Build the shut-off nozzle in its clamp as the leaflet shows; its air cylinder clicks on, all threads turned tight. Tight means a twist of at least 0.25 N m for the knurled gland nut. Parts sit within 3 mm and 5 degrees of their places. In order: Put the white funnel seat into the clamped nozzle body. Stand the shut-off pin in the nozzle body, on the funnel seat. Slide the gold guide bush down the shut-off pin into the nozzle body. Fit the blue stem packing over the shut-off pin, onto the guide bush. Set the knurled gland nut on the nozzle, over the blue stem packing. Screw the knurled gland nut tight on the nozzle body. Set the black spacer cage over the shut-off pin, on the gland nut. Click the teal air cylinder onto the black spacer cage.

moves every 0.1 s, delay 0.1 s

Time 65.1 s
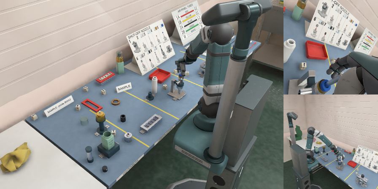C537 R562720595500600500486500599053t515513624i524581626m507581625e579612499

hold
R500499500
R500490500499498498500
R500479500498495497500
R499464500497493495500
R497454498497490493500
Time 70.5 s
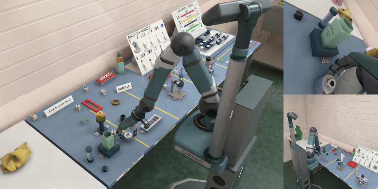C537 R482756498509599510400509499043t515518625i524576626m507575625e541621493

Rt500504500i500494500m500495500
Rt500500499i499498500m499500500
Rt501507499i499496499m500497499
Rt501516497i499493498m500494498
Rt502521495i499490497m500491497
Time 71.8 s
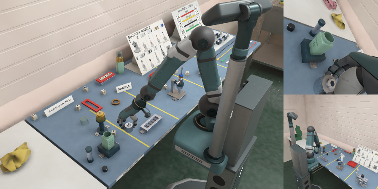C537 R484737500508599509400508501034t515522624i525571626m506571625e562613491

R518453527500509500500
R516457535500511500500
R512461542500513499500
R510468548500514499500
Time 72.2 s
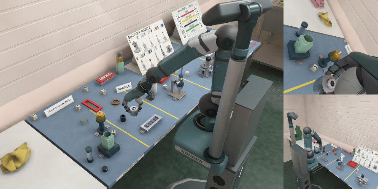C537 R490717510509599508401508513034t515522624i525571626m506571625e584611487

R511472552500515500500
R516477554501516500500
R521480555501516500500
R527484554500517499500
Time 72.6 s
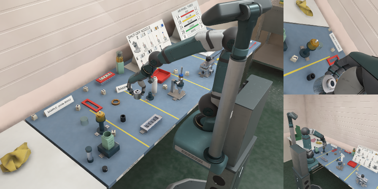C537 R495705529511599506406508534034t515522624i525571626m506571625e589611484

R531486553500517499500
R535488551501517500500
R537490550501517500500
R540492548501518500500
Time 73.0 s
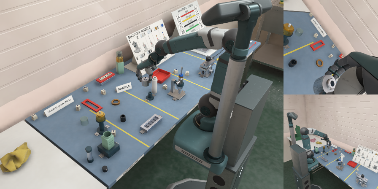C537 R507699549512599503417509555034t515522624i525571626m506571625e589612481

R541493548500518500500
R543494546500517499500
R546495544501517499500
R548496541501517499500
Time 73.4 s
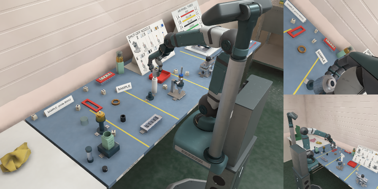C537 R522696567512599499433509574034t515522624i525571626m506571625e586612480

R550497539501517499500
R552499536501516499500
R553500534501516499500
R553501534500516499500t501519495i498489497
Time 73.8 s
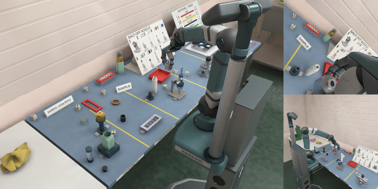C537 R541695581512599497452509587034t515522624i525571626m506571625e583611481

R548503534500514499500
R536509527501510499500
R522513517501506500500
R511510508
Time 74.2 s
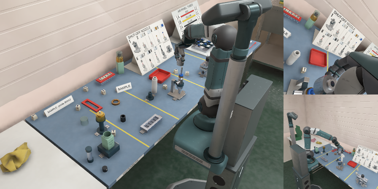C537 R558695592511599494468509594034t515521624i524570625m506571625e580611488

R505505503
hold
hold
hold
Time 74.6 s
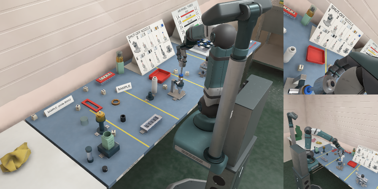C537 R561699595511599495472508596034t515521624i524570625m506571625e580611490

hold
hold
R500499501
hold
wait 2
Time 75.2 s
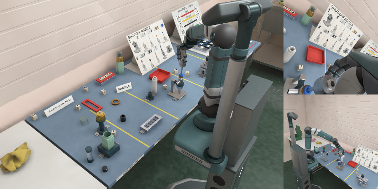C537 R562699595511599495472508596034t515521624i524570625m506571625e580611491

R500504500
R499510500
R499517500
R500521500
R500526499
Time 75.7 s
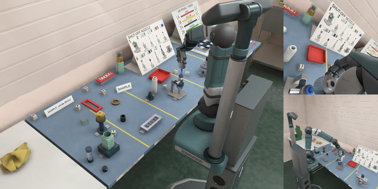C537 R561702595511599495472508595034t515521624i524570625m506571625e579611492

R500529500
R500529500
R500526500
R500519499
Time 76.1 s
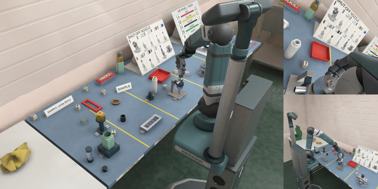C537 R561715595511599495472508595034t515521624i524570625m506571625e578612499

R500512500
R500506500
hold
hold
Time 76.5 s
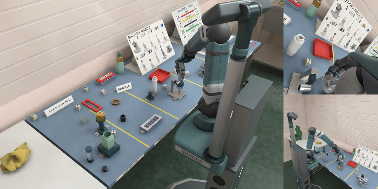C537 R561721595511599495471508595034t515521624i524570625m506570625e578612502

R501500500t501515497i499492498m500494498
Rt500505499i500497499m500498499
Rt500499500i500501500m500501500
Rt500497500i500503500m500503500
R500500500t500495500i500505500m500505500
Rt500483500i500518500m500518500
Rt500483500i500519500m500518500
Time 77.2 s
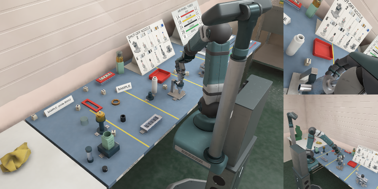C537 R561721595511599495472508596041t515518624i524574625m506574625e578612502

Rt500488500
Ri499505500
hold
R501500501
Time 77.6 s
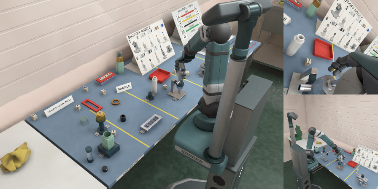C537 R561721595511599495472508596074t515502624i524592625m506591625e578612502

R504500505502505503500
R507500509503510506500
R510501511504513507500
R509500511504512507500
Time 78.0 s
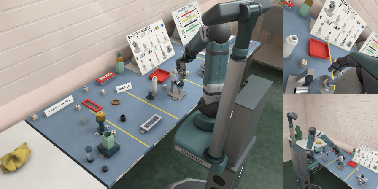C537 R563721598506600497480504598075t515502624i523592626m506592625e578612503

R499500509503506505500
R488500507501500502500
R483501506500497500500
R483500507500496500500t503502501
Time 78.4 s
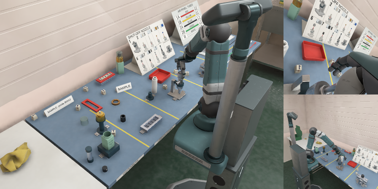C537 R561721601500600499487501599078t512498624i523592626m506592625e578613505

R484499509501497500500t505506501
R487500513501498500500t504509501
R492500516t502513501
R498500517t497514501
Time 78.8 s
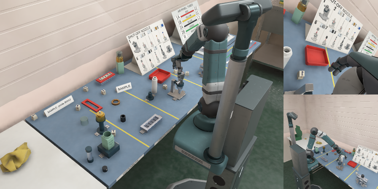C537 R556721604500600500483500599083t519493624i523592626m506592625e577613508

R504500516500501500500t492514501
R508500513500502500500
R512500508500502500500t485508501
R514501503500502499500t486501500
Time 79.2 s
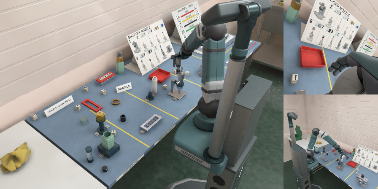C537 R558721610499600500486500599067t524510625i523592626m506592625e576615513

R514501497501502499500t487496499
R513501493501502499500t490492499
R511501489t493489499
R506500486500501500500t497488499
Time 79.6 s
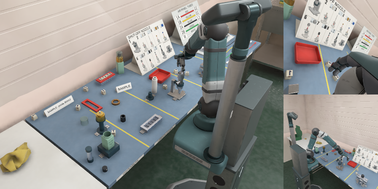C537 R564721610500600500490500599065t509512624i523592626m506592625e577614512

R501500485500500500500t501490499
R496500485500499500500t505490500
R491500487499497500500t508491500
R488500490499497500500t511493501
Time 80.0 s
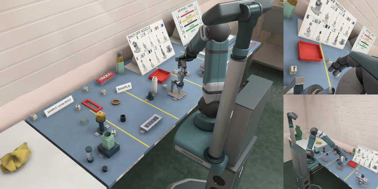C537 R564721605500600501490499599074t504503623i523592626m506592625e578613508

R486500496500496500500t513498501
R485499502500496500500t513502501
R486499507500497500500t511506501
R489500511t507508501
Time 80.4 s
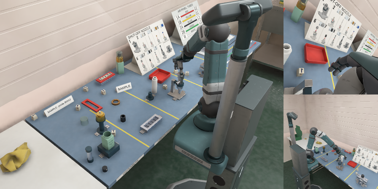C537 R558721602500600500484500599083t516493623i523592626m506592625e577613507

R494500515t502509501
R499500516t498509501
R504500515500501500500t495510501
R508499513500502500500t493509501
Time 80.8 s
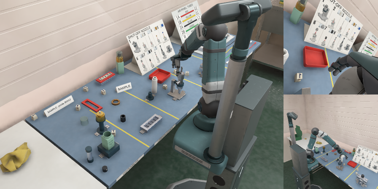C537 R556721607500600500483500599080t526497624i523592626m506592625e576614511

R512500509500502500500t491506501
R514500504501502500500t488502500
R515501498500502500500t486498500
R514501493500502500500t484494499
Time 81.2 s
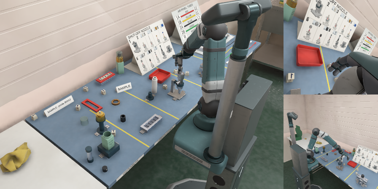C537 R561721611500600500488500599065t524512625i523592626m506592625e577615513

R511501488t484490499
R506501485500500500500t488486499
R500501483t495486499
R496501485500498500500t501488499
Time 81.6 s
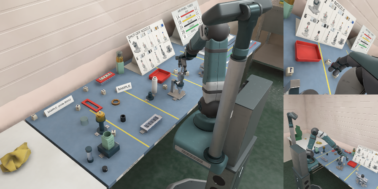C537 R565721607500600500491500600071t505506624i523592626m506592625e578614510

R491500488500497500500t505492499
R488500492500497500500t508495500
R486500496500497500500t509499501
R485500501500496500500t510502501
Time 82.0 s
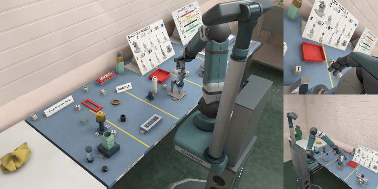C537 R561721602500600500487500599082t507495622i523592626m506592625e578613506

R486499507500497500500t511505502
R488500511500498500500t509508501
R492500510t505510501
R497500506t500512501
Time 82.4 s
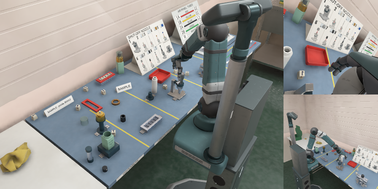C537 R556721604500600500482500598082t521494624i523592626m506592625e577613508

Rt496510501
Rt494509501
Rt492509501
Rt490508500
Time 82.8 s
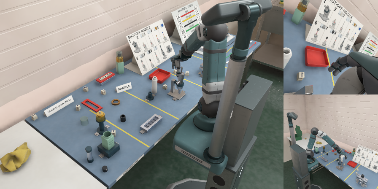C537 R555721605500600500483500598076t523500624i523592626m506592625e576614509

Rt489508500
Rt487508500
R500500505t486507500
R500500510t484507500
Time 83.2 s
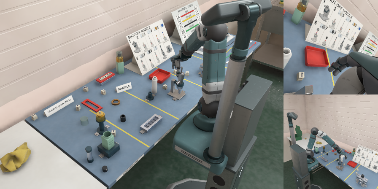C537 R555721605500600500483500599075t523502624i523592626m506592625e576614509

R502500514500500500500t482507500
R505500514500501500500t480507499
R509500512501501500500
R512501507500501499500t476502498
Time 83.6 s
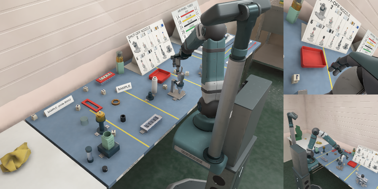C537 R557721610499600500486500599066t522511625i523592626m506592625e576614512

R512500501500501499500t483494498
R511500497500502499500t492492498
R510500494501502500500t507493501
R509500491t513494502
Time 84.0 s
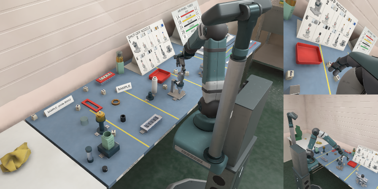C537 R562721610500600500489500599069t501508623i523592626m506592625e577615513

R506499489500501500500t513496502
R502500487t510495501
R497501486499499500500t511493500
R493501486500498500500t513493500
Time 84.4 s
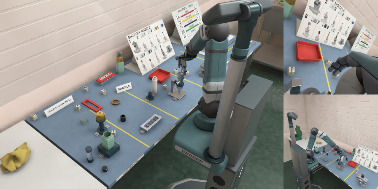C537 R565721607500600500490500600070t507507624i523592626m506592625e578613509

R489500490500498500500t517494500
R487500495500498500500t518499500
R486500501500497500500t515504501
R487500506500497500500t509506500
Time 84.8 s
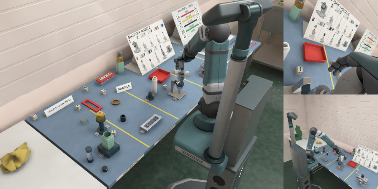C537 R560721602500600500485500599081t519495624i523592626m506592625e578613506

R489500509t503507501
R492500511t499507501
R495500510
R497500506500500500500t496505501
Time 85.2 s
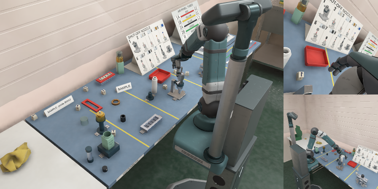C537 R556721605500600500483500599076t526500624i523592626m506592625e576614509

Rt494504500
Rt492504500
Rt490503500
R501500503t489503500
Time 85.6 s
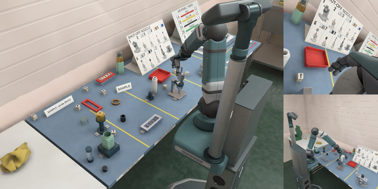C537 R555721606500600500483500599074t524502624i523592626m506592625e576614510

R503500508t487503500
R506500511500501500500t485502500
R509500511500502500500t483501500
R509500507t481499499
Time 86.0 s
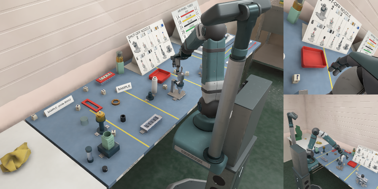C537 R557721609500600500485500599070t526507625i523592626m506592625e576614512

R505500502t479496499
Rt480492498
Rt488490498
Rt493488498
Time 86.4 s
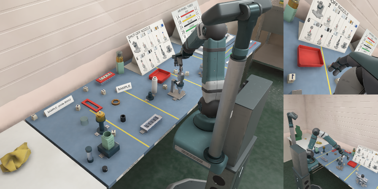C537 R559721611500600500486500599066t508511624i523592626m506592625e577615513

R496501501500496498500t504499500i500489500m500489501
R491501508501490494500t507500500
R495502511502487492500t508501500m500495500
R509502509503489491500t505502500m500497500
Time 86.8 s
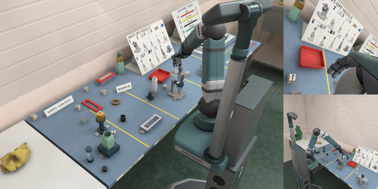C537 R558721613503600501480500598059t510509624i523584626m506584626e576615515

R521501500503491491500t502502500m500497499
R526501488503492491500t501511499i500495499m500492498
R520501477504490490500t501504500i500498500m500498500
R510501467505488490500t500499500i500501500m500502501
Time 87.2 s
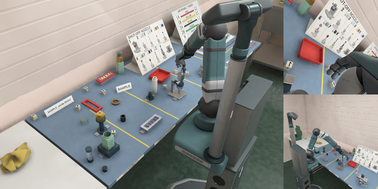C537 R564722613516598506466500594051t515513624i523580625m506579625e577615515

R499501465504487491500
R491501471503487493500t500497500
R487502479503489494500
R486502481503489495500
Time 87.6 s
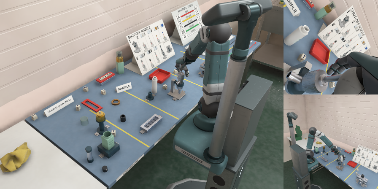C537 R565722600527595516450499587052t515513624i523581625m506581626e578612504

R489501485502491496500
R493500492
hold
hold
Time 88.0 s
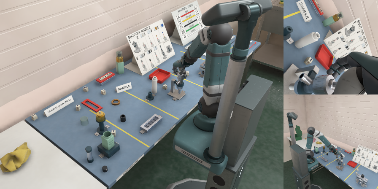C537 R561722595530593522440500580053t515513624i523581625m506581626e578612499

hold
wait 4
Rt500505500i500495500m500495500
hold
Rt500505500i500495500m500494500
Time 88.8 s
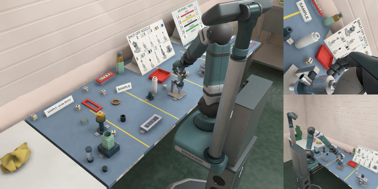C537 R561722595529593522440500580048t515515624i523578626m506579626e578612499

Rt500504500i500495500m500494500
Rt500504500i500495500m500494500
Ri500495500m500494500
Rt500504500i500495500m500499500
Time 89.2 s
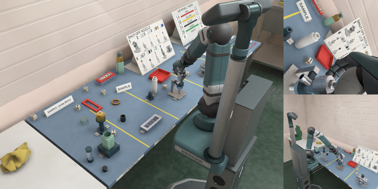C537 R561722595529593522440500580038t515519624i523573626m506572626e578612499

Rt501512498i500494499m500494498
R500500500t502525493i499488497m500488495
Rt503535488i498483495m500482493
R500499501499503502500i498483495
R500498501496509506500t503535487i498481494m499481493
R501498502494513509500
